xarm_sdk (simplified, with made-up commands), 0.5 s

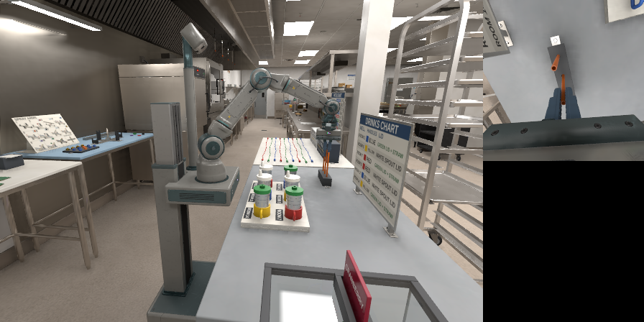R 615 96 142, -1 0 -100, -99 17 1, 6. Base. Camera 340 -1120 422, -11 96 -26, 99 12 0
arm.set_servo_cartesian([615.5, 95.6, 141.7, 179.7, -0.1, -99.9])
arm.set_gripper_position(48)
base.move(0.0, 0.0, 0.0)

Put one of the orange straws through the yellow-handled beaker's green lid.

arm.set_servo_cartesian([601.4, 75.3, 217.8, 179.7, -0.1, -99.4])
arm.set_gripper_position(49)
